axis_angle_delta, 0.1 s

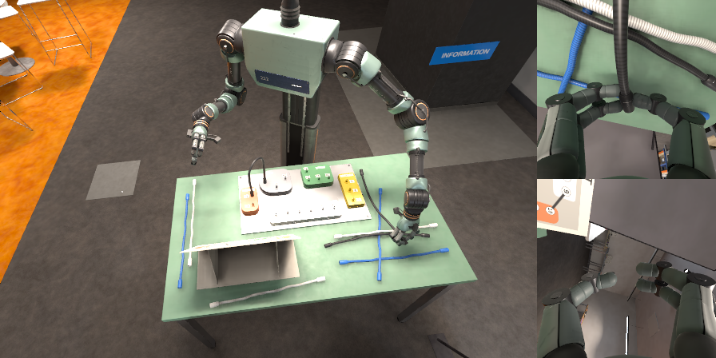R 533 -161 421, 90 44 -1, -17 36 92, 23, tips 0 -20 129, 12 19 131, -12 20 131. L 329 640 50, 23 13 -96, -70 71 -7, 10, tips 0 15 129, 12 -13 130, -12 -11 130. Base. Camera 1046 409 1188, -55 -29 -78, -43 90 -4

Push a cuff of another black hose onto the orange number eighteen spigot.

right position: 0.0 0.0 0.0; thumb: 0.0 0.0 0.0; index: 0.0 0.0 0.0; middle: 0.0 0.0 0.0
left position: 0.0 -0.7 0.0; rotation: -0.89 0.38 -0.23 1.1; gripper: 0.0; thumb: 0.0 -1.5 -0.9; index: 0.0 1.3 -0.7; middle: 0.0 1.3 -0.7
base: 0.0 0.0 0.0
